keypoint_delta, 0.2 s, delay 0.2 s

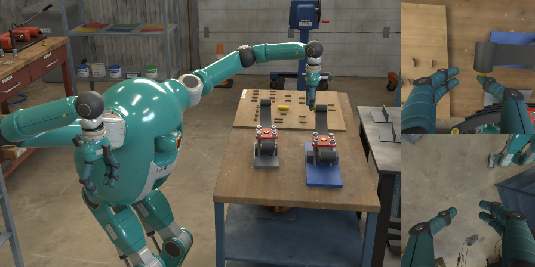R -292 653 1121, 0 100 0, 54 0 84, 40, tips 0 -29 145, 12 28 146, -12 28 146. L 435 730 1870, 1 100 1, -16 1 -99, 32, tips 0 25 145, 12 -25 146, -12 -24 146. Base. Camera 886, -1 41 91, 100 4 0

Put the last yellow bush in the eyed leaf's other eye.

R500500500498500496502500504t500500500i500500500m500500500 L506500499501500505500500496i500500500m500500500 B500500500
